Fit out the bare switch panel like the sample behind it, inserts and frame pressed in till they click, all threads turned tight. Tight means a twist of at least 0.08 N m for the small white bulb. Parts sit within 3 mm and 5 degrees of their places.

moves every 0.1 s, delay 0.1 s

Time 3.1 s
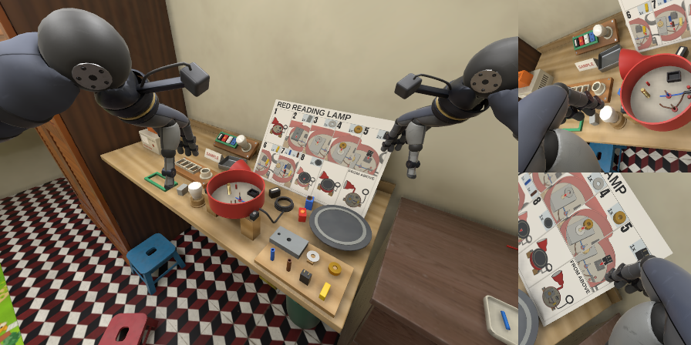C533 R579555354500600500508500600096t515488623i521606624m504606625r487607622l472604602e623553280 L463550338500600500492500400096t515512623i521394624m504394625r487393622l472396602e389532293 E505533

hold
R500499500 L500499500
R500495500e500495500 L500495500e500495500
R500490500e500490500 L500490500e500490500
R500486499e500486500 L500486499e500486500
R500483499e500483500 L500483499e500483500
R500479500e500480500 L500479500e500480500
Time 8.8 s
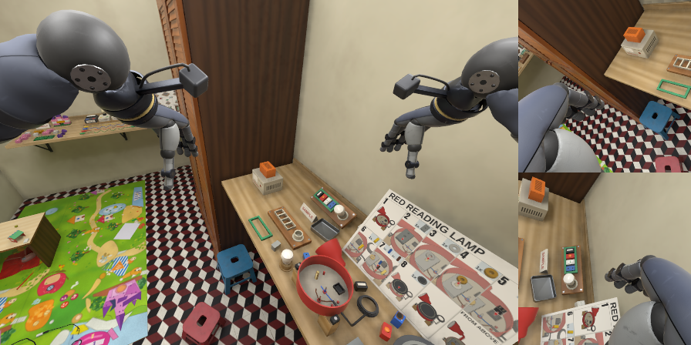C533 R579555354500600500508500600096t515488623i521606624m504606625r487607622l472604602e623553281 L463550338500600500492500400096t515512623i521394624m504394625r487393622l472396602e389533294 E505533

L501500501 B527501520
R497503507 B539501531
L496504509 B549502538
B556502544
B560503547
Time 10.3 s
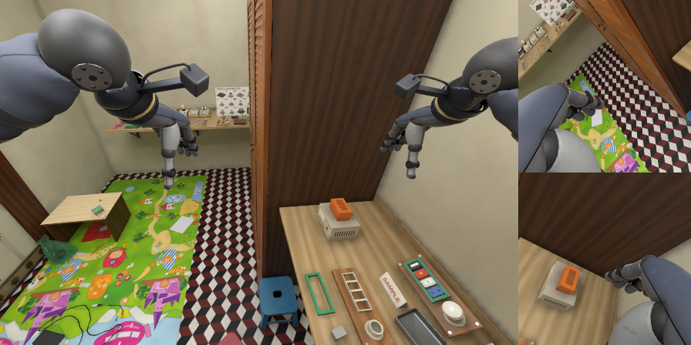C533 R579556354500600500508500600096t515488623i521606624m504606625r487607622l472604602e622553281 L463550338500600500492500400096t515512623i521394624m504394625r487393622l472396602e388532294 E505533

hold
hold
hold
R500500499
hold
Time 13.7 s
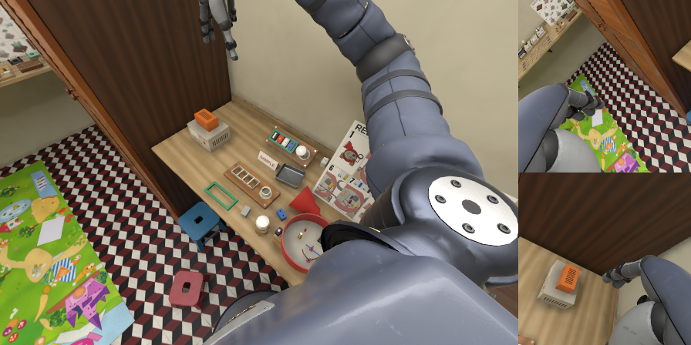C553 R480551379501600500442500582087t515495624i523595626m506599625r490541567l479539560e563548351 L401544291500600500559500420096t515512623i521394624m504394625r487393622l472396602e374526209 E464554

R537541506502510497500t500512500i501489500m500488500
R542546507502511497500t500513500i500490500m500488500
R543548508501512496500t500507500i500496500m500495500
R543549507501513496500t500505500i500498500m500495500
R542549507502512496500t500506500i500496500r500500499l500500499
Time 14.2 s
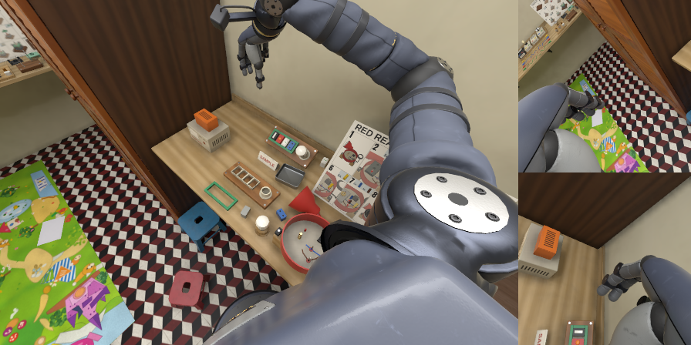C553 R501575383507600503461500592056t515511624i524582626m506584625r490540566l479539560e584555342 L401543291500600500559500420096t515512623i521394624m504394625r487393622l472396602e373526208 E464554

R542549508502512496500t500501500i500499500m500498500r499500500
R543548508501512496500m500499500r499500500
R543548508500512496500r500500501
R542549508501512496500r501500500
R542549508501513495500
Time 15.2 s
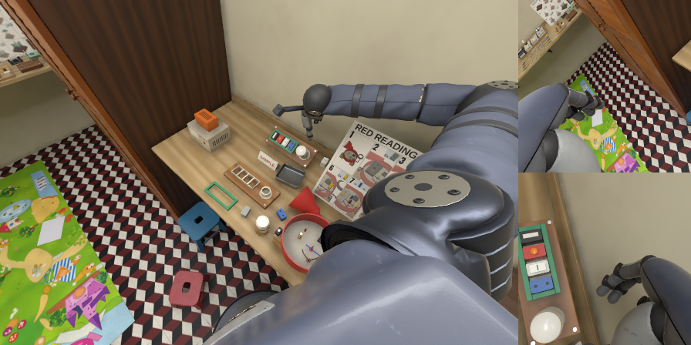C553 R549630392523597498507501600053t515513624i524581626m506581625r491540566l479539560e602557328 L401544291500600500559500420096t515512623i521394624m504394625r487393622l472396602e374526209 E464554

R532539506500510496500
R524528505500507497500
R513516502
R505505501
hold
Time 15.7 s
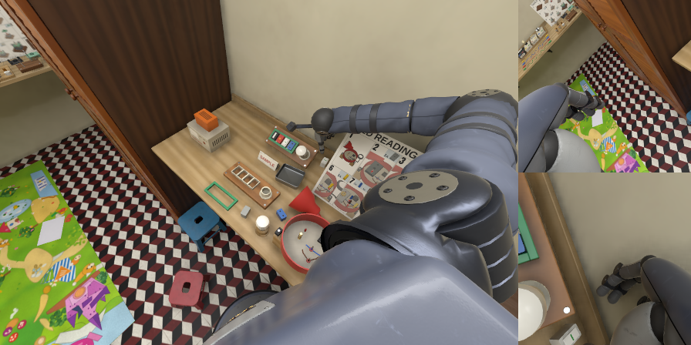C553 R563646394527596494520500598053t515513624i524581626m506581625r491540566l479539560e601560329 L401544291500600500559500420096t515512623i521394624m504394625r487393622l472396602e374526208 E464554

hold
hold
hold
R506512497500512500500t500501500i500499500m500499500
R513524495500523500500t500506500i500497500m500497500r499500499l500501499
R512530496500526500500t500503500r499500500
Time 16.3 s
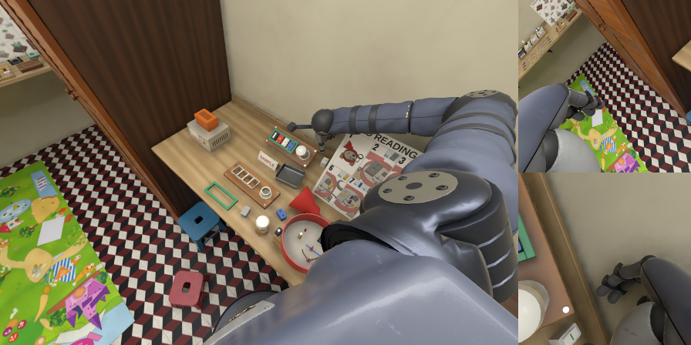C553 R565649394526596491531501595052t515513624i524580626m506580625r491540566l479539560e599563330 L401544291500600500559500420096t515512623i521394624m504394625r487393622l472396602e374526209 E464554

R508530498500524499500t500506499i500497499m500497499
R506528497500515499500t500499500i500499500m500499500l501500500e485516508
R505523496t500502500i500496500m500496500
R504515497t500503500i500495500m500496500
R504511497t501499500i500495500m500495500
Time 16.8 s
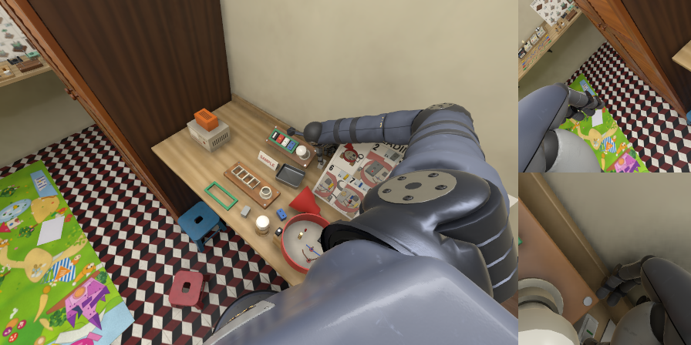C553 R568662392523596484557500582043t514517624i524575625m506575625r490540566l479539559e593570333 L401543291500600500559500420096t515512623i521394624m504394625r487393622l472396602e374526209 E464554

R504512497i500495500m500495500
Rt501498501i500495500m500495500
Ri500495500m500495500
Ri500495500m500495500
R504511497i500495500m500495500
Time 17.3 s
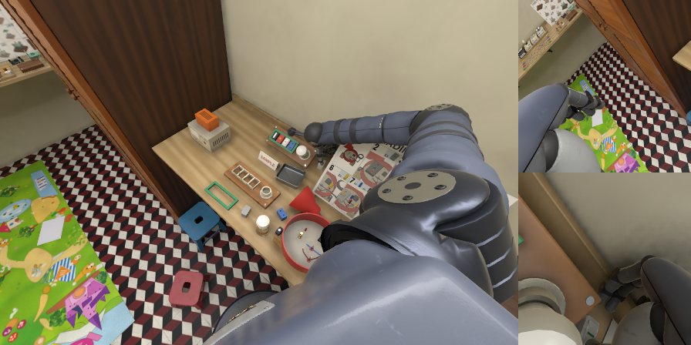C553 R569663393522596484557501582034t513518623i524567625m506567625r490540566l479539559e593570334 L401544291500600500559500420096t515512623i521394624m504394625r487393622l472396602e374526209 E464554

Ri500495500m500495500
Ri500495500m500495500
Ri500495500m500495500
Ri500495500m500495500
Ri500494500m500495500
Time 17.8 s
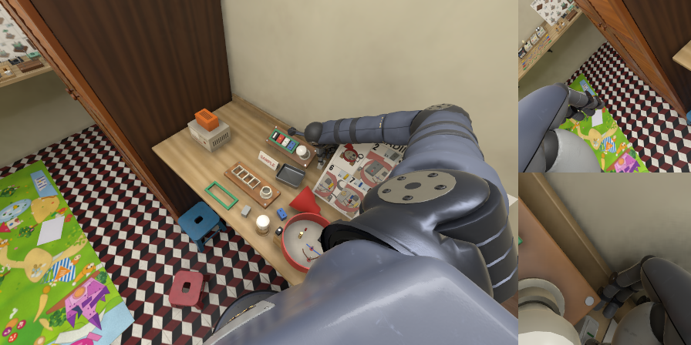C553 R569662393521596484557501582027t514518624i524560626m506560625r490540566l479539559e593570334 L401544291500600500559500420096t515512623i521394624m504394625r487393622l472396602e374526209 E464554

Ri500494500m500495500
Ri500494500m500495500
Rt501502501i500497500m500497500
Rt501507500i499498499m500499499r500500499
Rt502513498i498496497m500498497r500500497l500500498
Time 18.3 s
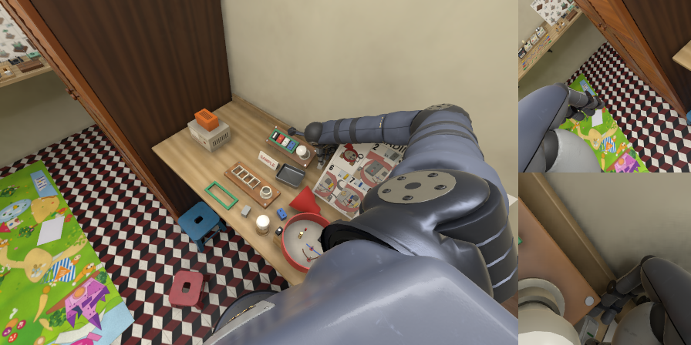C553 R569662393521596484557501582019t514518624i524552626m506552625r490540566l479539559e593570334 L401543291500600500559500420096t515512623i521394624m504394625r487393622l472396602e374526209 E464554

R503506498t502511499i499499499m500501499r500500498
R501496500t502503500i501511501m501512501l500500499
R498485504t502494501i502521502m501525503r500500502l500500501
R495476505t501489501i500523500m500525501l500500502
R494479502i500519499
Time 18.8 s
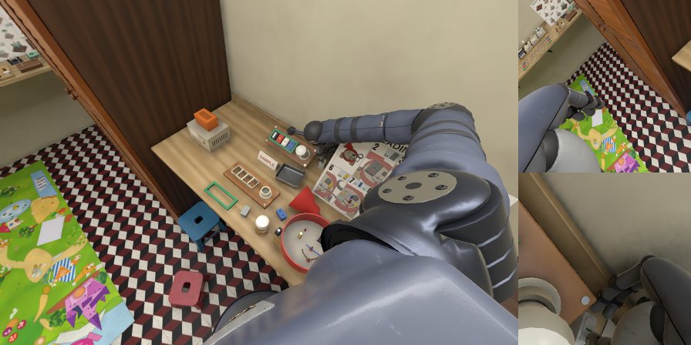C553 R567658392523596484557501582033t515520624i524566626m507570626r490540565l478539558e594568333 L401543291500600500559500420096t515512623i521394624m504394625r487393622l472396602e373525208 E464554

R496489500
Ri500505500
R501501501
hold
hold
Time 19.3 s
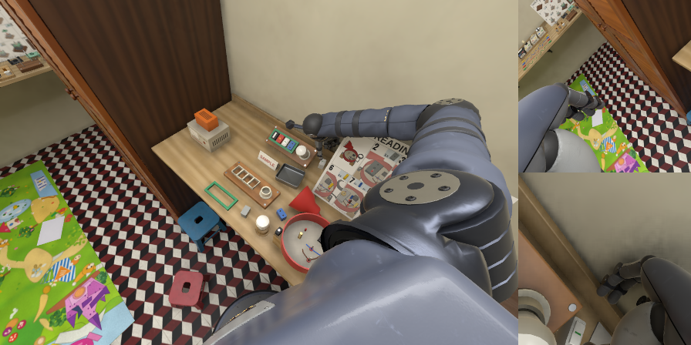C553 R567654393523596484556500583052t515513624i524580625m506580625r490540566l478539559e594567333 L401543291500600500559500420096t515512623i521394624m504394625r487393622l472396602e374525208 E464554

hold
R497491498501497502500m500501500
R493483496502494504500
R492480494503493505500
R493481494503494505500
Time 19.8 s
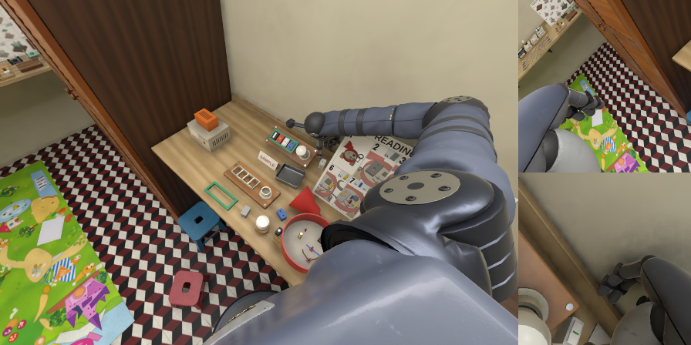C553 R565650392520597488551500586052t515513624i524580625m506581625r490540566l478539559e598563331 L401543291500600500559500420096t515512623i521394624m504394625r487393622l472396602e374526208 E464554

R496488496501496503500
hold
R499501501500500500500
R500501501
hold
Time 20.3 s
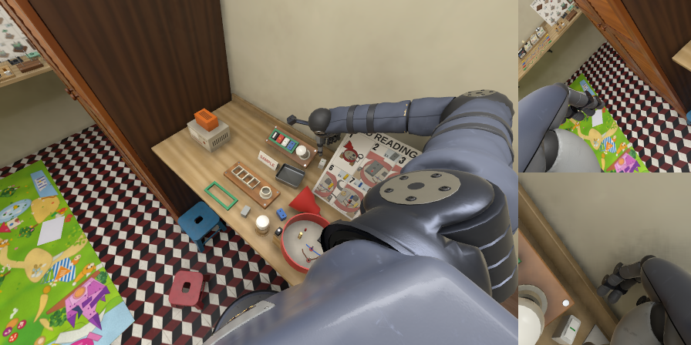C553 R563646391518598491547500588052t515513624i524580625m506581625r490540566l478539559e600561330 L401543291500600500559500420096t515512623i521394624m504394625r487393622l472396602e374526208 E464554

hold
hold
R501509499t500503500i500499500m500499500
R503520498t500508500i499496500m500496500r500500499l501500499
R505527497t500503500i500499500m500499500r501500500l501500500
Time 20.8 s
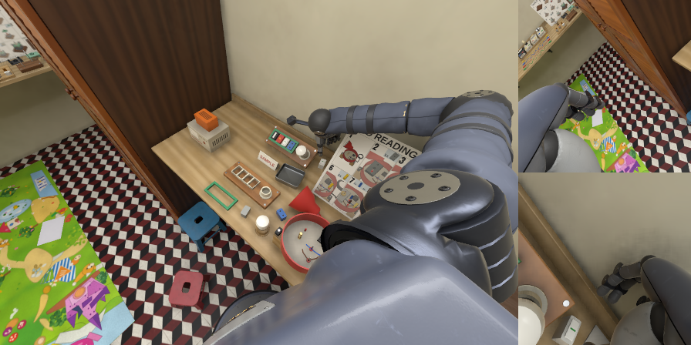C553 R563648391518598490547500588050t515515624i524580625m506580625r490540566l478539559e600562330 L401543291500600500559500420096t515512623i521394624m504394625r487393622l472396602e374526209 E464554

R506530497t500508499i500495500m500496500r500500499l501500499
R505530497t500498500i500499500m500499500r500500501l500500501
R505526497t500502500i500496500m500496500
R503518498t499503500i500495500m500495500
R502510499i500495500
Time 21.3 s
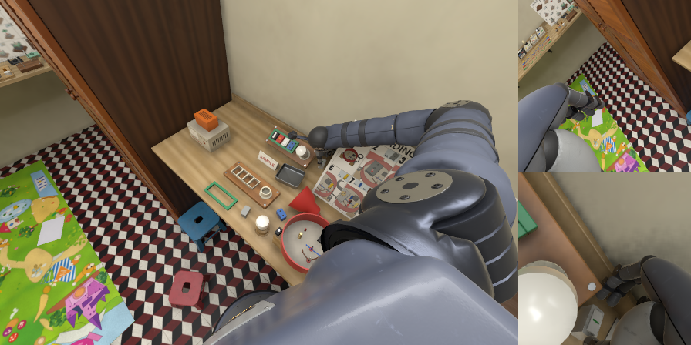C553 R566663389518598490547500588040t515520624i524575625m506575625r490540566l479539560e597568331 L401543291500600500559500420096t515512623i521394624m504394625r487393622l472396602e374526209 E464554

R500504500t500504500i500495500m500495500
Rt500499500i500498500m500495500
Rt500501500m500499500
R500501499t501509498i500496499m500498499r500500498l500500498
Rt502517496i499493498m500496498r500500497
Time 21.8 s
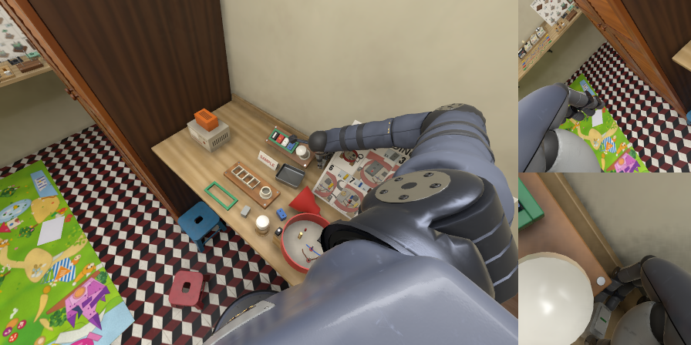C553 R566665389518598491547500588034t515522624i524570626m506570625r490540566l479539560e596569331 L401543291500600500559500420096t515512623i521394624m504394625r487393622l472396602e374526209 E464554

Rt502517496i499492498m500494498r500500497l501500497
Rt501517496i499491498m500492498r500500497
Rr500500497l501501498
R500498500r500500497l501500498
R499488500r500500497l500500498
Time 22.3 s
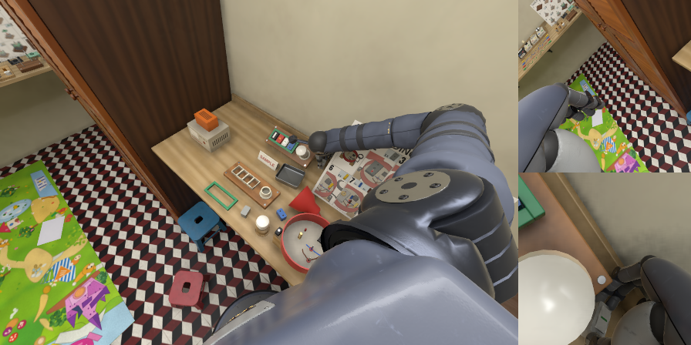C553 R566665389518598491547500588031t515524624i524570625m506570625r490540561l479540555e597568331 L401543291500600500559500420096t515512623i521394624m504394625r487393622l472396602e374526209 E464554

R496475499
R490460497500502500500r500501497l500500498
R485449496500503500500
R481444495500503500500l500501498
R480443494500503500500
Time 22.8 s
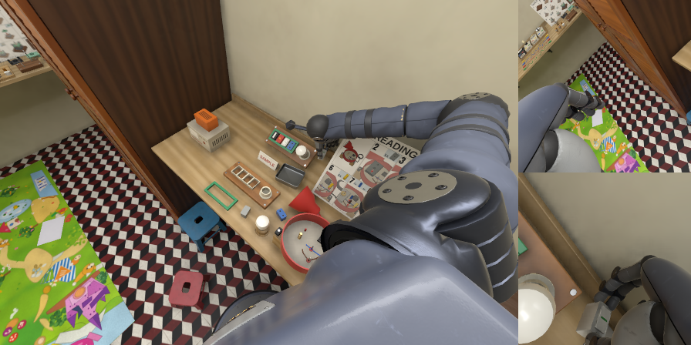C553 R560643387517598491550500586031t515524624i524570625m506570625r490541558l479540553e600560330 L401543291500600500559500420096t515512623i521394624m504394625r487393622l472396602e374526209 E464554

R480442494499503500500t502516496r499501499l500501499
R479442495499503500500
R474445493499503500500
R467451491500503500500r500501499l500501499
R457462488500503500500e472508522
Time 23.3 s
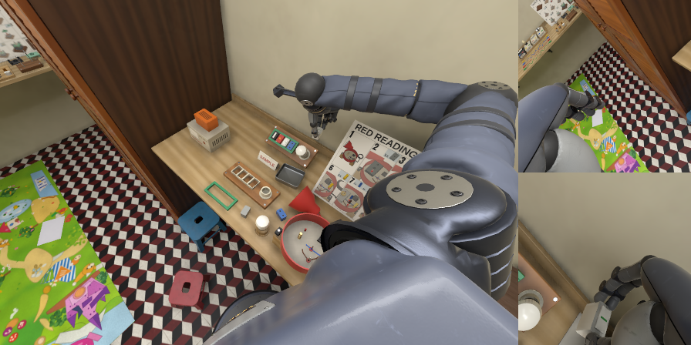C553 R546612383516598490555500583031t515524624i524570625m506570625r490542556l478541551e598558332 L401543291500600500559500420096t515512623i521394624m504394625r487393622l472396602e374526209 E464554

R450475486499504500500e462511527
R451489487e460499527
R457498489500502500500e465486523
R461501489500502500500e466483520
R457510487500503500500e458489520
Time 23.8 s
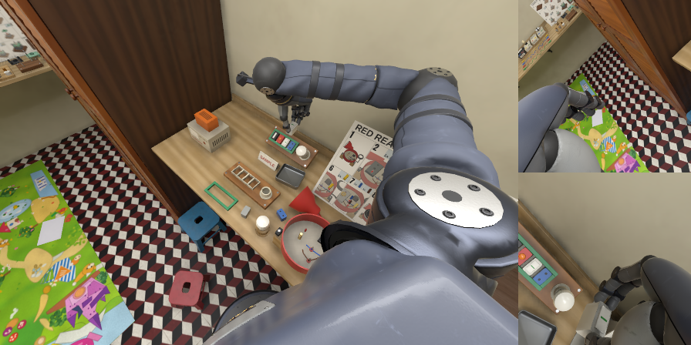C553 R522606376516598488559500581031t515524624i524570625m506570625r490542556l478542551e578556345 L401544291500600500559500420096t515512623i521394624m504394625r487393622l472396602e374526208 E464554

R452521486500503500500e453500518
R454534487499503500500e451500515
R461546489499503500500e454497511
R469551492500503501500e457498507
R475554493500503501500e458506504
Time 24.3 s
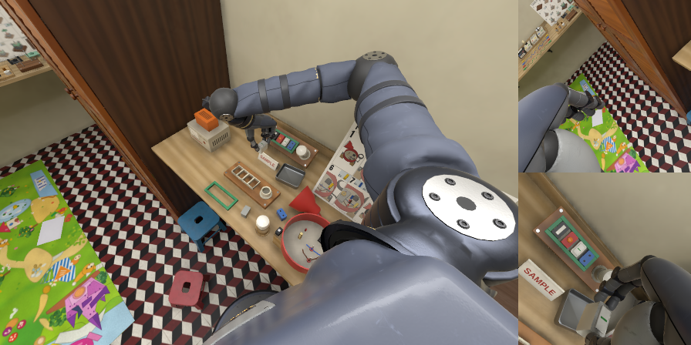C553 R500627370516598487564500577031t515524624i524570625m506570625r490542556l478542551e553555353 L401544291500600500559500420096t515512623i521394624m504394625r487393622l472396602e374526208 E464554

R478554493500503500500
R479551494500503500500
R484543495500502501500
R491532497501501501500
R497517498
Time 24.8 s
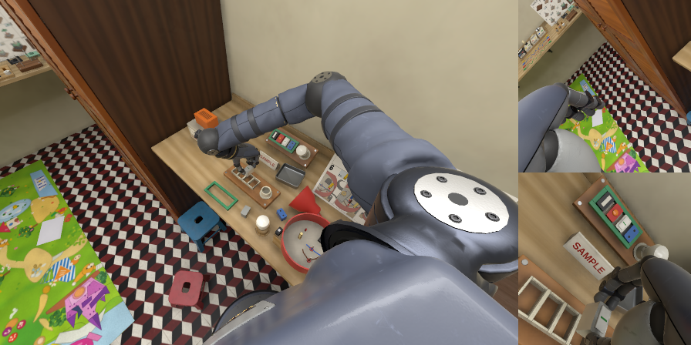C553 R490651367515598486568500574031t515524624i524570625m506570625r490542556l478542551e536566351 L401543291500600500559500420096t515512623i521394624m504394625r487393622l472396602e374525208 E464554

R500505499
hold
hold
hold
hold
R500500500t503525493i499488497m499489496
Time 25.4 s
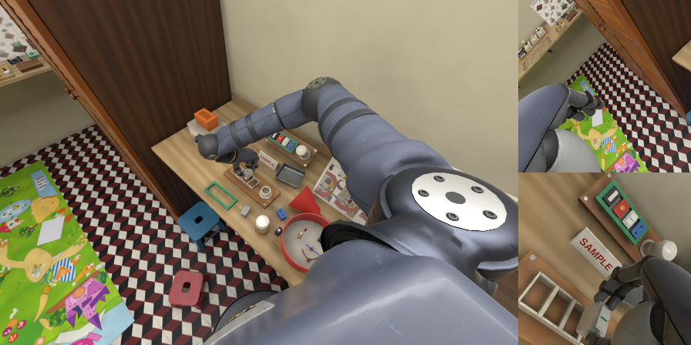C553 R490652367515598487568500574031t515524624i524570625m506570625r490542556l478542551e536567351 L401543291500600500559500420096t515512623i521394624m504394625r487393622l472396602e374525209 E464554

R500503501499501500500t504534487i498483495m499484493r500501500
R500505502499502500500t504535487i498482495m499483493
R500505502499502500500i498481494
R500505501
R500506500t504535486
